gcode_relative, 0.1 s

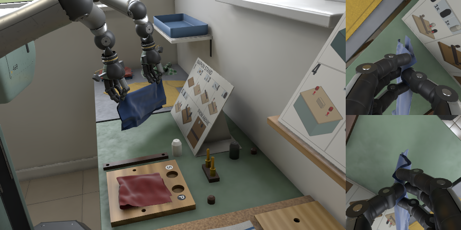R 437 108 200, 12 3 -99, -81 58 -8, 0, tips 0 -8 142, 23 0 144, 0 9 146, -23 -5 144. L 576 286 199, 12 3 -99, 80 -59 8, 0, tips 0 8 144, 23 1 144, 0 -9 147, -23 4 144. Base. Camera 635 -1060 662, 0 90 -43, 100 -3 -6

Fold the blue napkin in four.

T1 G91 G1 X-10.2 Y17.7 Z-1.2 A0.9 B0.5 C-4.9 S0.0
T2 G91 G1 X4.9 Y4.6 Z-1.2 A1.1 B0.6 C-5.6 S0.0
